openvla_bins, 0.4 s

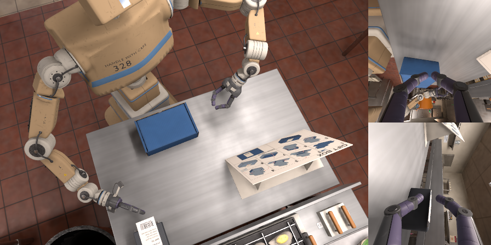R -177 370 1124, 94 34 -1, 10 -29 -95, 25, tips 0 -21 146, 0 21 146. L 144 -80 1231, -52 62 58, 64 74 -22, 5, tips 0 11 146, 0 -10 147. Base. Camera 2081, 1 -32 -95

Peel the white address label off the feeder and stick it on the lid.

135 150 121 128 129 129 20 128 135 128 128 121 128 128 128 128 128 128 128 10 128 128 128 128 128 128 128 128 128
